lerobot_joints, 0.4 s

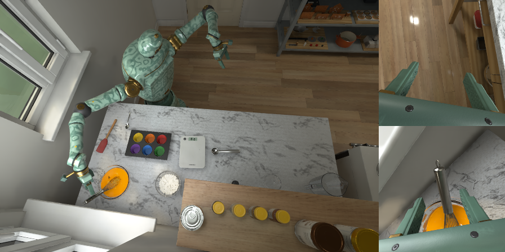R joints 56 117 -56 69 -91 54 41, 328 -854 1017, 41 -53 -75, -90 -8 -43, 60. L joints 149 64 -111 122 -121 101 34, 516 303 1048, 48 6 -87, 16 -99 2, 78. Torso joints 200. Base. Camera 901 -532 2055, -29 27 -92, 81 58 -8
{"right_j1.pos": 55.9, "right_j2.pos": 116.7, "right_j3.pos": -55.7, "right_j4.pos": 69.0, "right_j5.pos": -91.4, "right_j6.pos": 53.6, "right_j7.pos": 40.8, "right_grip.pos": 55, "left_j1.pos": 149.2, "left_j2.pos": 64.2, "left_j3.pos": -110.7, "left_j4.pos": 122.1, "left_j5.pos": -121.2, "left_j6.pos": 100.8, "left_j7.pos": 33.8, "left_grip.pos": 71, "t1.pos": 199.9, "forward.pos": 0.0, "left.pos": 0.0, "turn_left.pos": 0.0}

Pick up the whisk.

{"right_j1.pos": 54.7, "right_j2.pos": 112.6, "right_j3.pos": -55.4, "right_j4.pos": 64.4, "right_j5.pos": -91.7, "right_j6.pos": 52.4, "right_j7.pos": 40.0, "right_grip.pos": 55, "left_j1.pos": 149.2, "left_j2.pos": 64.1, "left_j3.pos": -110.7, "left_j4.pos": 122.0, "left_j5.pos": -121.2, "left_j6.pos": 100.8, "left_j7.pos": 33.9, "left_grip.pos": 71, "t1.pos": 199.9, "forward.pos": -0.2, "left.pos": -0.1, "turn_left.pos": 0.0}
